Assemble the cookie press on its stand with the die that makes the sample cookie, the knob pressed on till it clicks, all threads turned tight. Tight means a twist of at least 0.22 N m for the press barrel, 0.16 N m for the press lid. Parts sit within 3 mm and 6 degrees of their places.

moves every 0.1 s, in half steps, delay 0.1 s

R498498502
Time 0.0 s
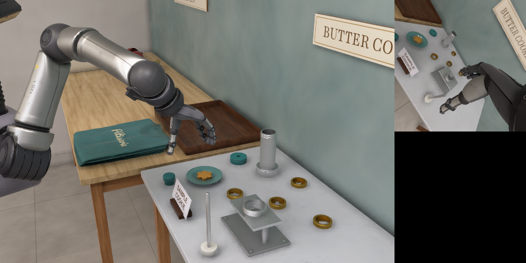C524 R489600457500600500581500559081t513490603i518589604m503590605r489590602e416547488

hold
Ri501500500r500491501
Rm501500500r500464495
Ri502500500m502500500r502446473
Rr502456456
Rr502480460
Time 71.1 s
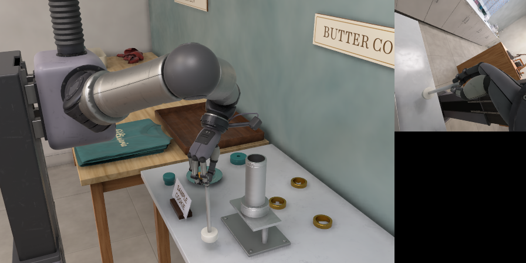C524 R499620451500600500440500420006t513530604i520547605m505548604r491535551e493544408

R500476502500484500500
R501464504500474500500
R503446505500462500500e485464506
R506432507500452500500t501503499i499497499e475442514
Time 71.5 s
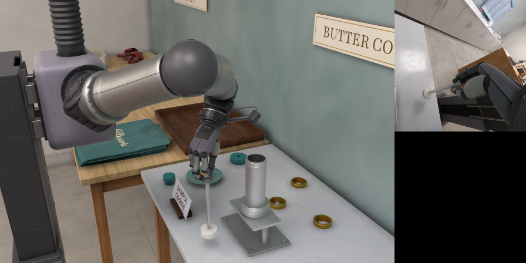C524 R499615451500600500451500413005t513530604i520547605m505548604r491535551e492542409

R509414510498438500500e464430514
R513400513498428500500e460440505
R521388518500418500500e457454493
R529380520500410500500
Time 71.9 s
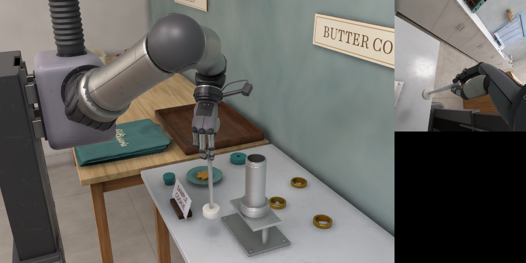C524 R501599453500600500488500401005t513530604i520547605m505548604r491535551e486531410

R539378526500404500500
R546378532498400500500
R555388541498398500500
R564402547500398498500
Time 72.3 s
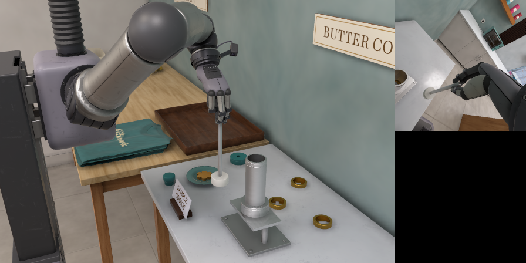C524 R509579458500600500543500410005t513530604i520547605m505548604r491535551e480528407

R567424548500400498500e503518485
R569446548500404498500
R563470543498412500500
R558488540500420500500
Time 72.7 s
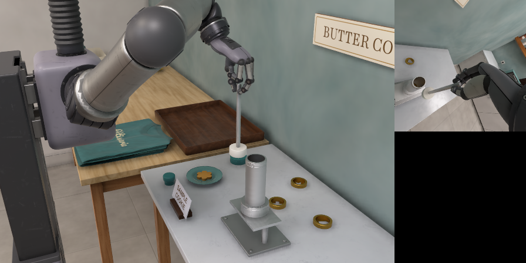C524 R520569465500600500584500446005t513530604i520547605m505548604r491535551e481531405

R547504534500432500500
R537514528500442498500
R525520521500456498500
R518522514500468498500
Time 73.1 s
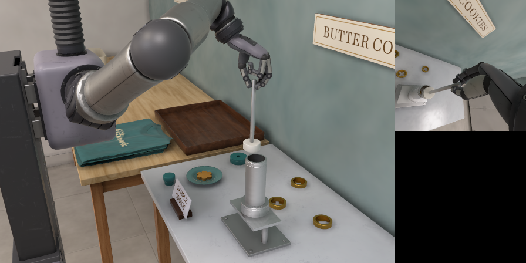C524 R527570470500600499597500477005t513530604i520547605m505548604r491535551e482534403

R509520510500478500500
R503514505500486500500
R501508504
hold
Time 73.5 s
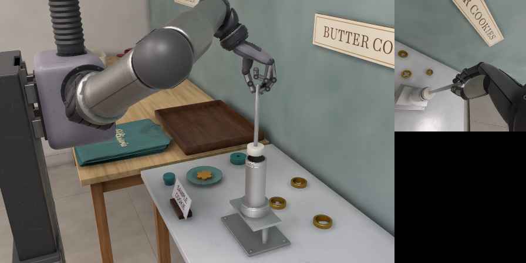C524 R529573471500600499599500490005t513530604i520547605m505548604r491535551e482537401

hold
hold
hold
hold
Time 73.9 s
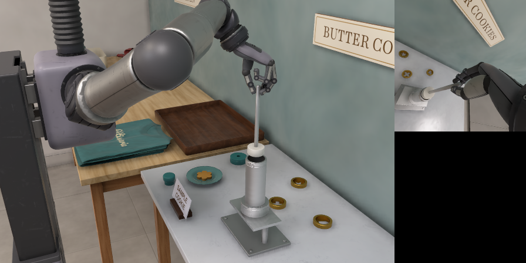C524 R529573471500600500600500490005t513530604i520547605m505548604r491535551e483538401

hold
R498500500
R500504500
R500506500
